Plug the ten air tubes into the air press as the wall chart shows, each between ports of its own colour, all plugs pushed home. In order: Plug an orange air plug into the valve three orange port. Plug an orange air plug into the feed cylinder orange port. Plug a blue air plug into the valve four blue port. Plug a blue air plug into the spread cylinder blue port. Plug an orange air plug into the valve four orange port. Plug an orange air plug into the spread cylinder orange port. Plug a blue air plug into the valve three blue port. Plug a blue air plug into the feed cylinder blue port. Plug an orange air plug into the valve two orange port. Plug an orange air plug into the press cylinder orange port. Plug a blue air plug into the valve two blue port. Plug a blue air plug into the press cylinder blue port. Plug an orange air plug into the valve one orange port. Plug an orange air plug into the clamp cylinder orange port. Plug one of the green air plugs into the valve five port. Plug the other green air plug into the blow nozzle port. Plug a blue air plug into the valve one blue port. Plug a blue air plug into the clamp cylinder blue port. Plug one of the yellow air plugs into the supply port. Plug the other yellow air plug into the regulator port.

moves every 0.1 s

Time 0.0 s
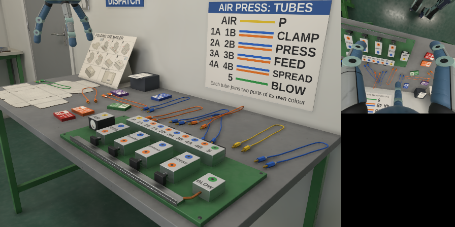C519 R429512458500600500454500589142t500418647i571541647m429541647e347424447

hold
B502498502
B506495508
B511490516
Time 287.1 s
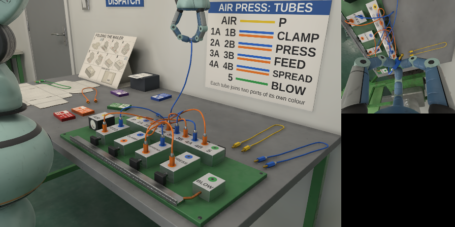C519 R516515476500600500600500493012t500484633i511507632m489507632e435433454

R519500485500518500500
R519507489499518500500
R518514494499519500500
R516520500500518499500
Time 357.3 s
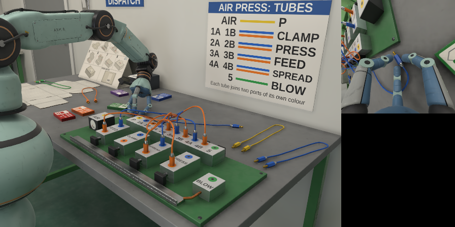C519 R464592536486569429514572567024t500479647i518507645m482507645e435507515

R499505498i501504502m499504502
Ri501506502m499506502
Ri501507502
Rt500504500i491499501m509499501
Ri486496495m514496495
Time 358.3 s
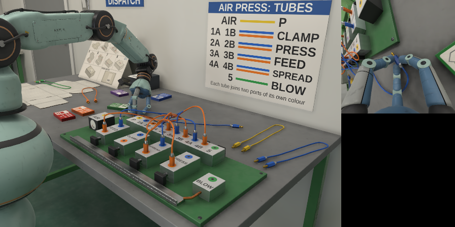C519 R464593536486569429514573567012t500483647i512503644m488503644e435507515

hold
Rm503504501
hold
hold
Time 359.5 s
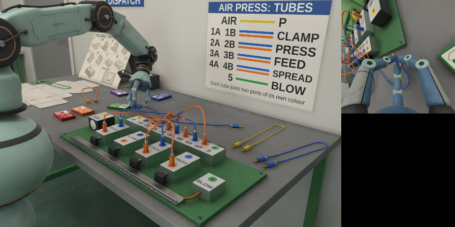C519 R464585536485569429514573567012t500483647i510502645m487505647e435500514

Ri489498495m509497498
Ri484495490m516494491
Ri483494489
Ri485496491
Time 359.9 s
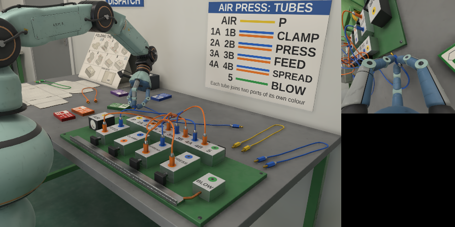C519 R464584536485569429514573567011t500483647i510499644m487503647e435500514

Ri486500493
Ri486502494m515496492
hold
hold
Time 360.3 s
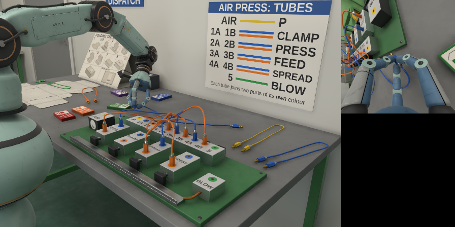C519 R464584536485569429514573567011t500483647i510498643m488503646e435500514

hold
hold
R500488500503501500500
R500476500506503501500
R501469499510505501500
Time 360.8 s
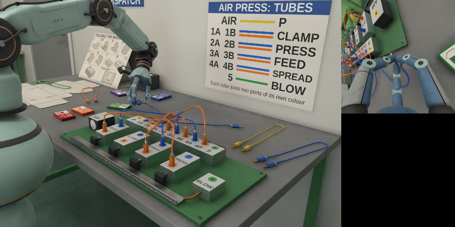C519 R464579536484572432515570570011t500483647i510498643m488503646e435493513

R501469499513507502500
R501470499515509501500
R501472498516509500500
R503474498515509500500
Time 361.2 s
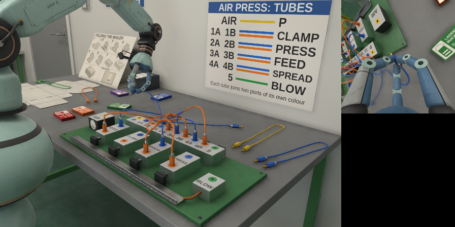C519 R464567536476584452524553582011t500483647i510498643m488503646e436471504

R506476499514510500500
R509479500514511499500
R513482499514512498500
R516486499514512497500
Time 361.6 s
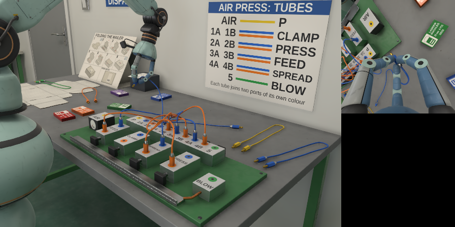C519 R468558536472593476538534586011t500483647i510498643m488503646e436458493

R517490500513512497500
R518493500512512497500
R520496500512513496500
R521498499512513496500
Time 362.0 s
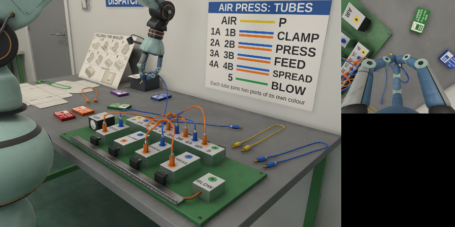C519 R476555537475597499556515582011t500483647i510498643m488503646e438451485

R520499498511513496500
R520500497510514496500
R520500496510515496500
R519500493509515495500
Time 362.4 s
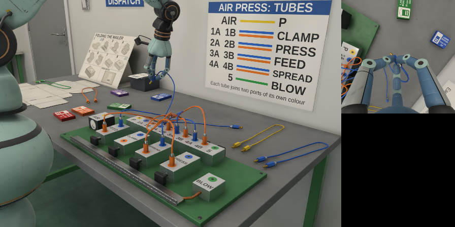C519 R485555536482596519572500569011t500483647i510498643m488503646e439447479

R519500492508515495500
R518500491508515495500
R518500489507515495500
R517499487506516494500
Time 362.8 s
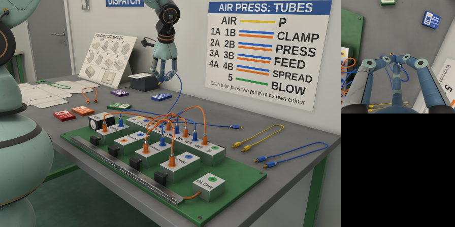C519 R494554533495594533586487550011t500483647i510498643m488503646e439444473

R516500486506516494500
R515500486505516494500
R515501485504516494500
R514500485504516494500
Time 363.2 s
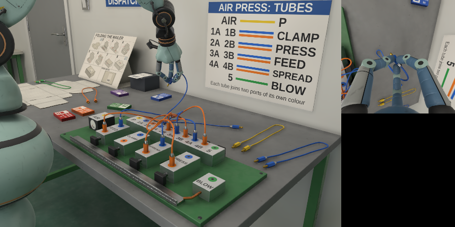C519 R501554526513591540593475526011t500483647i510498643m488503646e437440469

R514500483503516493500
R513500482502516493500
R512500481501517493500
R510500480500517493500
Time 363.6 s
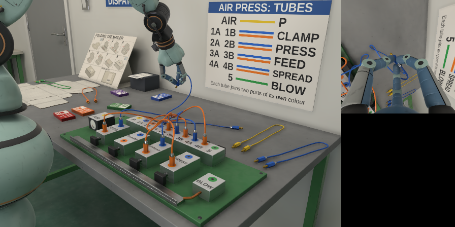C519 R508554519532587538594465501011t500483647i510498643m488503646e435438466

R508500478499517493500
R505500476498517493500
R500501475498516493500
R494501474497516494500
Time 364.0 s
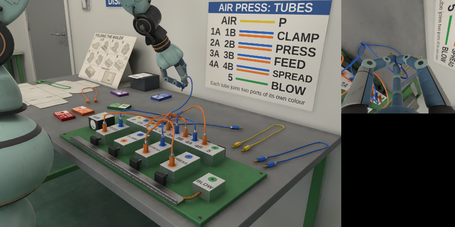C519 R511554508549583526587456478011t500483647i510498643m488503646e432435465

R489501473495516494500
R484502472493516494500
R479502474492515494500
R474502475490515495500
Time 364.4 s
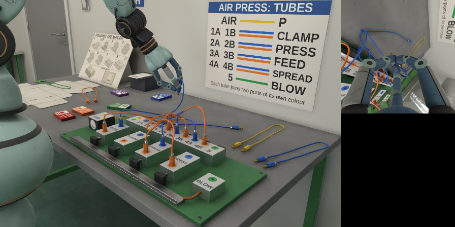C519 R505554496560580506575446462011t500483647i510498643m488503646e426432466

R472502475489514495500
R471505476487513496500
R471510477486512498500
R476517480486509500500
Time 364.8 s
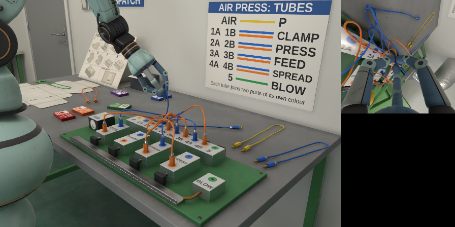C519 R492556484563575480564435459011t500483647i510498643m488503646e422433470

R482522485488506501500
R490525492491504502500
R497523498495501503500
R500514500498500502500
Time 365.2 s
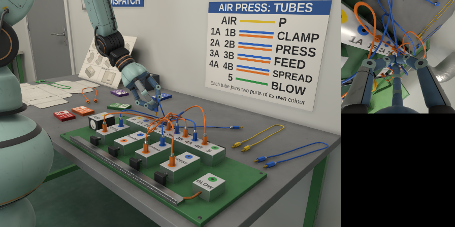C519 R487567479560573466564431465011t500483647i510498643m488503646e428440479

hold
hold
hold
hold
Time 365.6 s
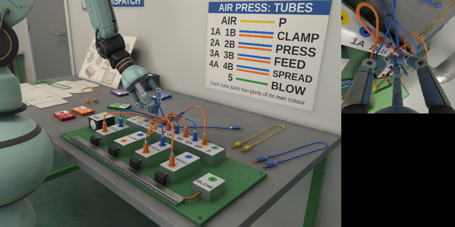C519 R487568479559573466564432465011t500483647i510498643m488503646e428441480

hold
hold
hold
R501501499
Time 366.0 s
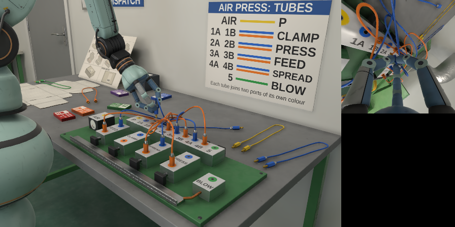C519 R487568479559573466564432465011t500483647i510498643m488503646e428441479

R503503498
R503507498
R501509499
R500509500
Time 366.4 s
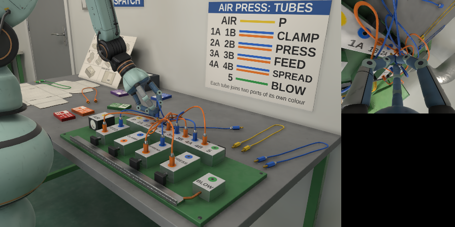C519 R488570479559573466564432465011t500483647i510498643m488503646e430443481

R500509500
R500508500
R500507500
R500505500
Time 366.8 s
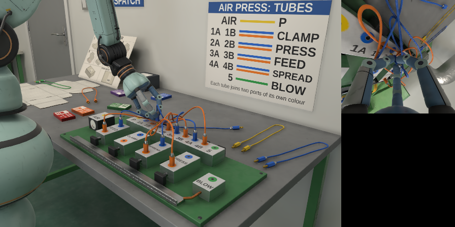C519 R488574479559573466564432465011t500483647i510498643m488503646e432445483

R501503500
R503501498
R505501497
R505500499
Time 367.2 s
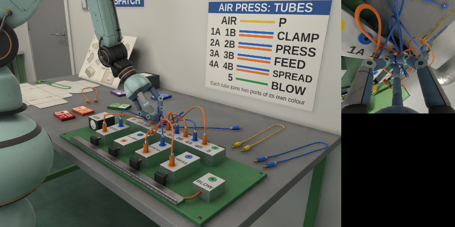C519 R489575478559573466564432465011t500483647i510498643m488503646e433446483

R504500502
R503500503
R502500502
hold
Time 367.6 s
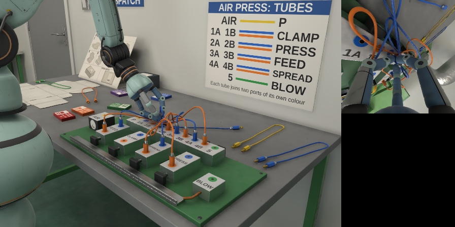C519 R491575479559573466564432465011t500483647i510498643m488503646e434446483

R501501500
R500503500
R500505500
R500505500500500501500
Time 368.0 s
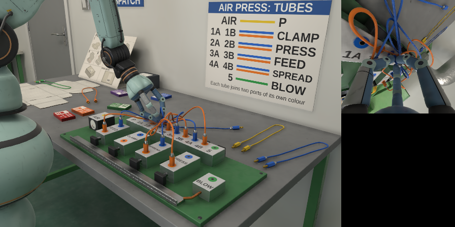C519 R491576479559573466564432465011t500483647i509498643m487503646e434447483

R500504500
R500504500501500501500
hold
hold
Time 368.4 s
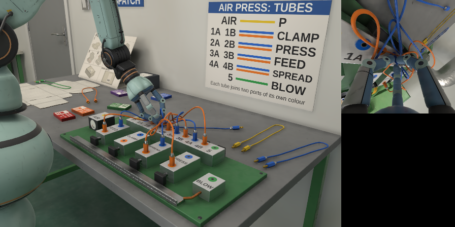C519 R490577479558574466565433464011t500483647i509499643m487504646e435448483

hold
R500502500
R500503500
R500504500
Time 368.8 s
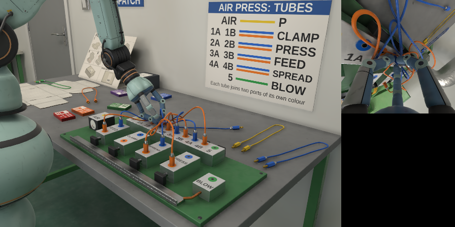C519 R490577479558574466565433464011t500483647i509499643m487504646e435448484

R500505500
R500506500
R500506500
hold
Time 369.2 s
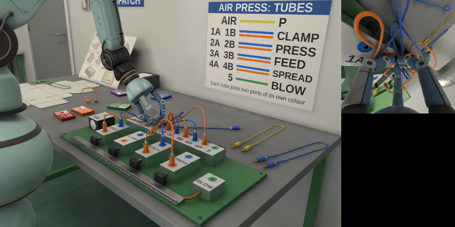C519 R490578479559574466564432464011t500483647i509501643m487506647e436449484

hold
R501502500t500497500i507508503m497503500
R500499500i511511504m495505500
R500499500t500496500i512513504m494505500
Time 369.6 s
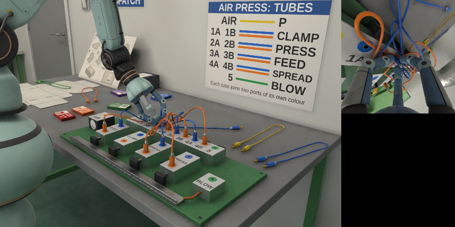C519 R490578479558574466565433464020t500481646i515508646m484509647e435448484

R500498500i509510502
R500497500501500502500i502502500m499501500
R500496500502500505500i498498499m501499500
R500495499503500505500i497496499
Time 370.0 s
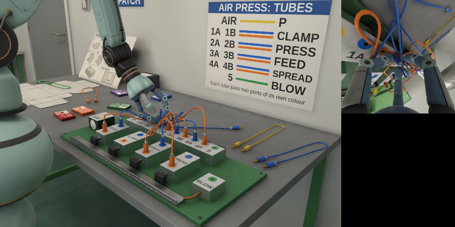C519 R490576479555577468568436463027t500479646i519512647m482511647e435446482

R500495500503500505500t500501500
hold
R500499500
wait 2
Rt500505500i489494497m511493496
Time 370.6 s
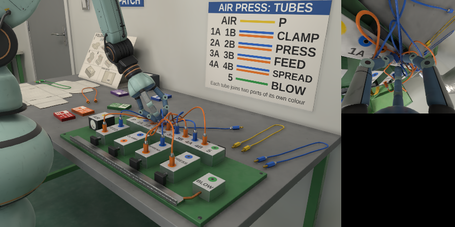C519 R490575479552580469570440462024t500480646i518510646m483510647e434444479

Ri485492492m515491492
Ri485492492m515492492
Ri486492490m514492490
Ri486493490m515494490
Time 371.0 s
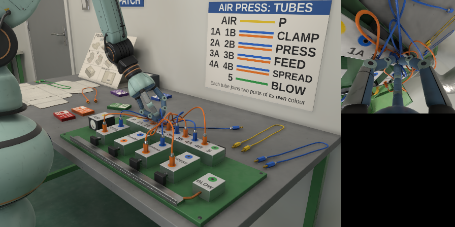C519 R490575479552580469570439462008t500485646i509504642m490504643e434444479

hold
Ri486495491m514496491
Ri487496492
Rm514497492
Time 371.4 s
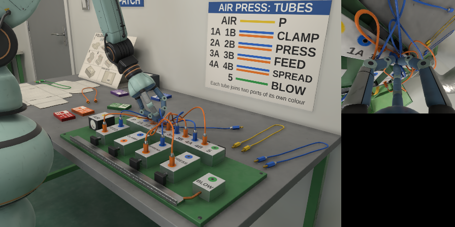C519 R490575479552580469570439462007t500485646i509503642m491502642e434444479

Rt500500501
hold
hold
R500502500
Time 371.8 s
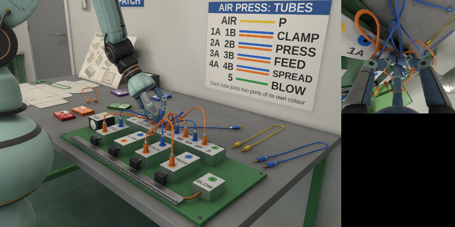C519 R490575479552580469570439462007t500484647i509503642m491503642e434444479

R502504499
R501507499
R500510499t500500499
R500511500t500500498
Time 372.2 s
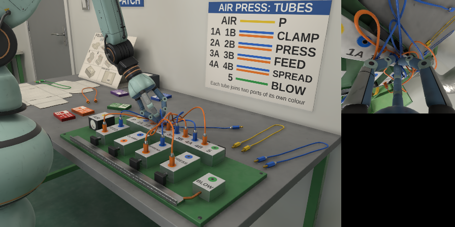C519 R490576479553579469570439462008t500485647i509504641m491504642e435445480

R500511500
R501510498
R501509497t500500501
R502509500
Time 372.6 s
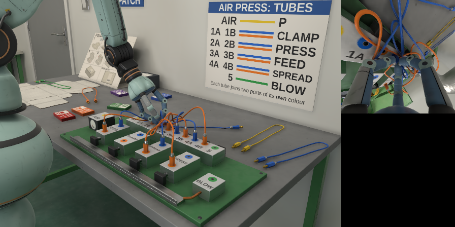C519 R490578479553579469569439462009t500485646i510506641m491505641e436446481

R502509503
R501509502
R499508500
R499508500
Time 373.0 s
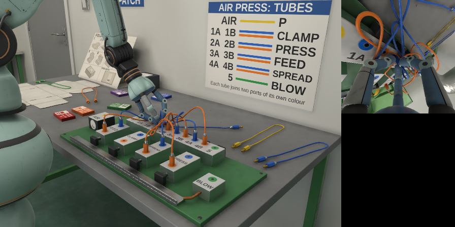C519 R490578479553579469569439462010t500485647i509507641m490507642e436447481

hold
hold
hold
hold
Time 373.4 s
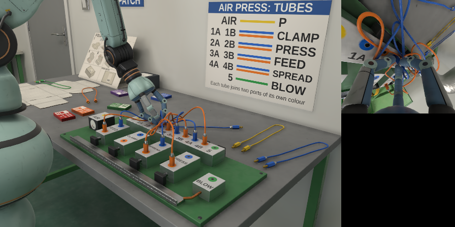C519 R490578479553579469569439462010t500485647i509508641m490507642e436447481

hold
hold
hold
R500503500t500495500i496496499m506496498
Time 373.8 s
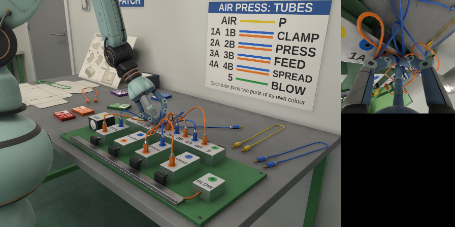C519 R490578479553579469569439462010t500485647i509508641m490507642e436447481

R500499500t500492500i512504506m490504506
R500498500t500494500i514505507m488506506
R499499500i515506506m487506506
R499498501i505502502m495503502
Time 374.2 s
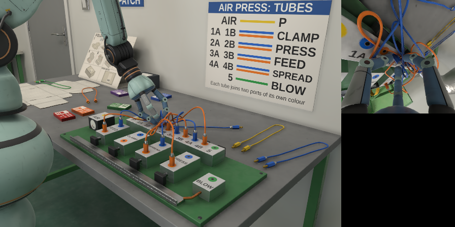C519 R490577479552580469570439462030t500478647i521511648m480511648e435446480

R497496502i498500499m501500499
R494491503m503498498
R492485504i497499499
R490478506
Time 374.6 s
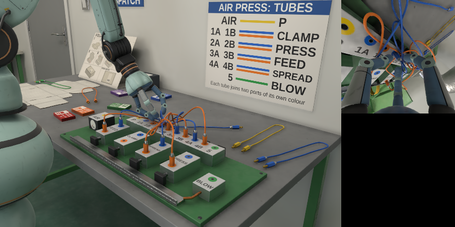C519 R487573480552580470570440462028t500478647i519511647m481511647e431442479

R488472507501501500500m501500500
R490470505504506498500
R496473503507511495500
R504477503509514494500
